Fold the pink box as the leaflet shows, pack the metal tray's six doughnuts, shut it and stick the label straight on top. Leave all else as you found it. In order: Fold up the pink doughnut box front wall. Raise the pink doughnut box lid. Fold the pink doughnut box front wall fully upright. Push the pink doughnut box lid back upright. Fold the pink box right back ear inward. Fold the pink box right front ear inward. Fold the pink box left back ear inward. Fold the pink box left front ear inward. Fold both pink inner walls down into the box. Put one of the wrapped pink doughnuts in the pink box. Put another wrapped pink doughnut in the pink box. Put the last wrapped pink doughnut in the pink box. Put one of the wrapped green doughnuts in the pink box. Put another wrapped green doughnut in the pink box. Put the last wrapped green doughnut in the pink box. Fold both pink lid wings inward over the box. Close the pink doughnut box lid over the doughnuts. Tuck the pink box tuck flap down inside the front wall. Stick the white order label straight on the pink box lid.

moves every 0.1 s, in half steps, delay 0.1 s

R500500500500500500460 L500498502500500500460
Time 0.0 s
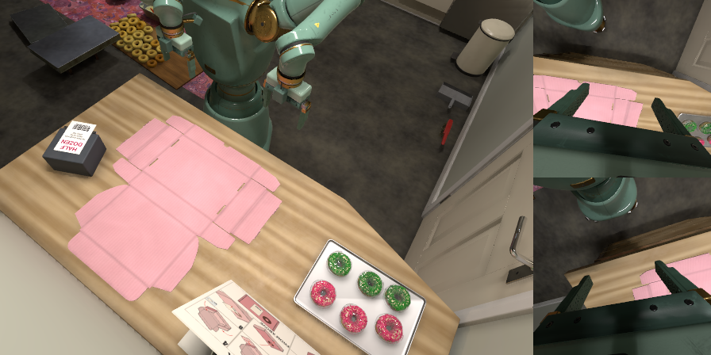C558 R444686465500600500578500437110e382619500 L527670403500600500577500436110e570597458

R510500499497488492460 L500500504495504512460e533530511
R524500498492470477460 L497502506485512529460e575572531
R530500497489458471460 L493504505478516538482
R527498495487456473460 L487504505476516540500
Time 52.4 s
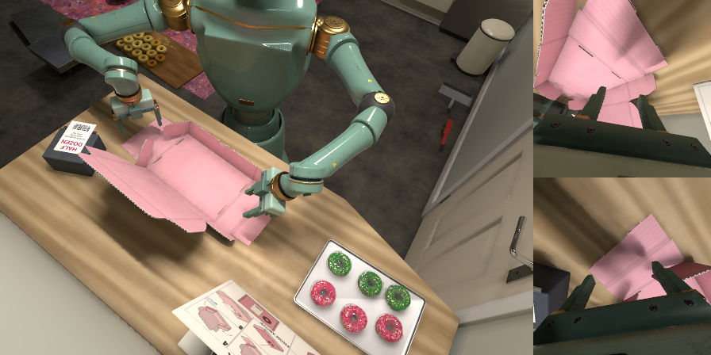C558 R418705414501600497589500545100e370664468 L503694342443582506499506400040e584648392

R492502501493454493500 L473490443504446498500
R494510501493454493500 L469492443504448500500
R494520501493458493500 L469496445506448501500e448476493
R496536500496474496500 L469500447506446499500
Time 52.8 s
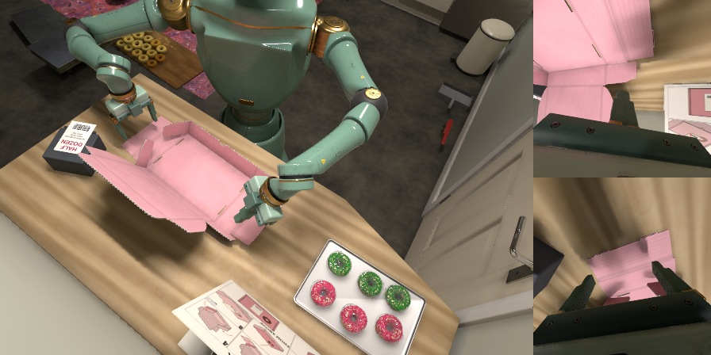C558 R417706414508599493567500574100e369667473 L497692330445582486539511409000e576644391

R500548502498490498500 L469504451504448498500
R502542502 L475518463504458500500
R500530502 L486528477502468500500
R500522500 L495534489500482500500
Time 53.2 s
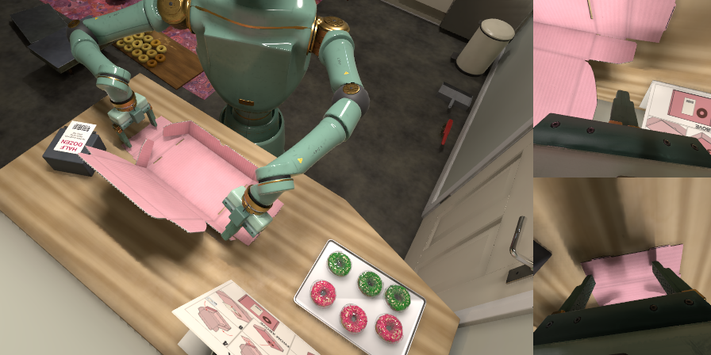C558 R416715414512599492557500582100e369671477 L490693319453583471570515430000e564641390

R500520500 L498540498500494500500
L496554502
R502518502 L493560507
L495550530
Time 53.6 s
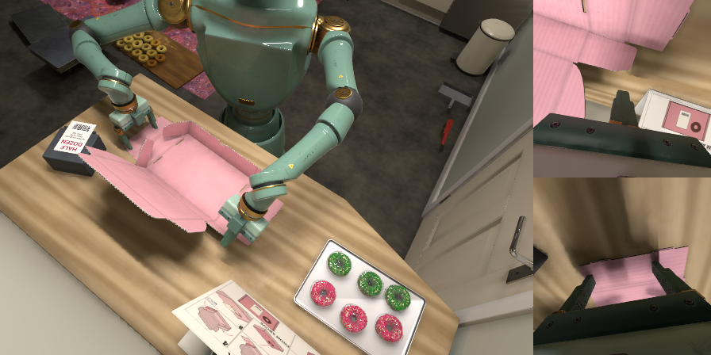C558 R416717414511599491558501582100e369672477 L490702318456584467576515436000e561646389

L501532550e536478502
L510516561
L511518575504502496500
R502518500 L500524586513500485500
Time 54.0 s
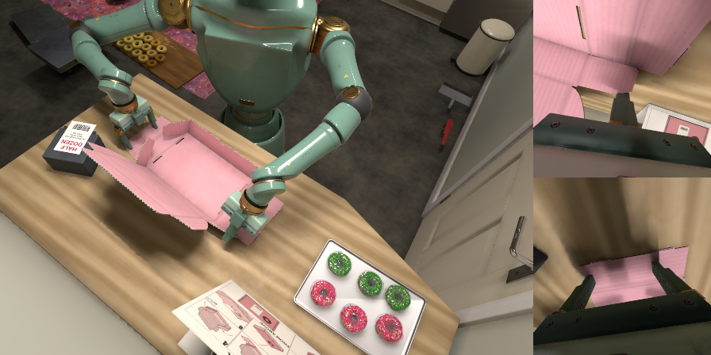C558 R416717414511599492557501582100e369672477 L492708326456582465576514437000e568642390

R502518498500500498500 L488522581521496474500
R502518500 L479504568514496479500
L468500565
L457500554e465470507
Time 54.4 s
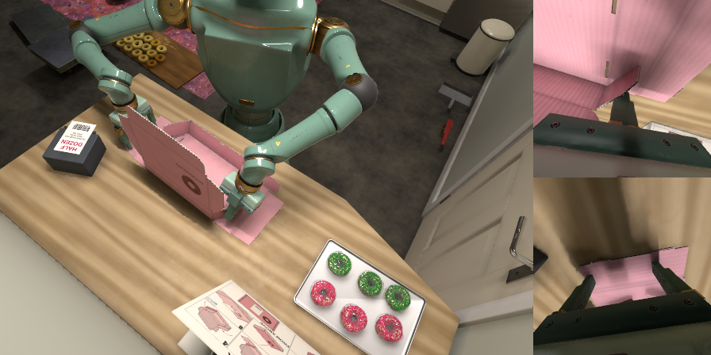C558 R416717414511599492557501582100e369672477 L491711343467590472579510440000e566634391

L448500543
L443500531
L448500517
L467500507
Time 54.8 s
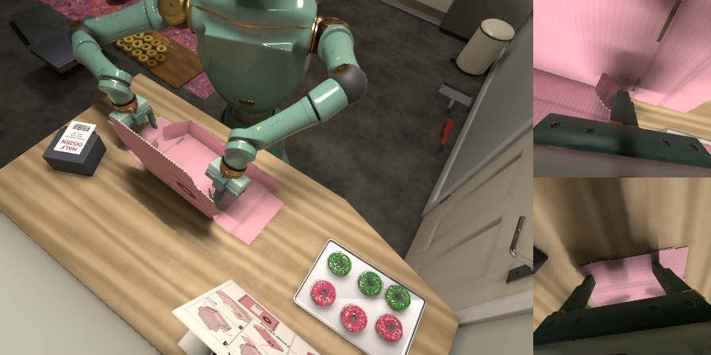C558 R416717414511599492557501582100e369672477 L479711353468591472579509440000e555630392

hold
hold
hold
hold
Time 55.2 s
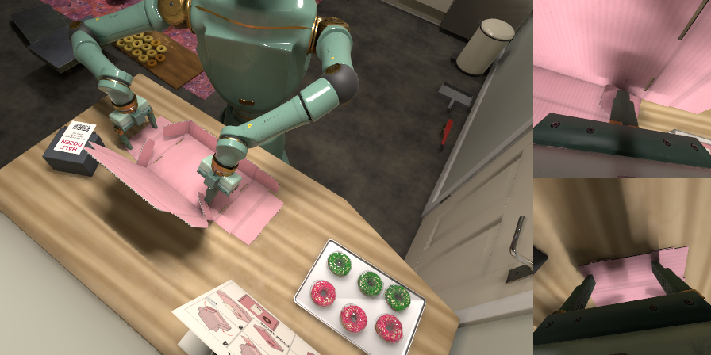C558 R416717414511599492557501582100e369672477 L476711354468591473579510440000e554630392

hold
L499502494
L499504494
hold
